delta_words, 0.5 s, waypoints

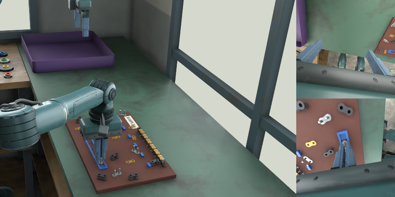R -95 686 1007, -1 100 0, -92 -1 -38, 4. L -224 460 1514, 0 100 0, 39 0 -92, 110. Base. Camera 727, 3 44 90, 100 -7 0

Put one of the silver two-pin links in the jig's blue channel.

R down 5 open 10 L right 0 B500500500
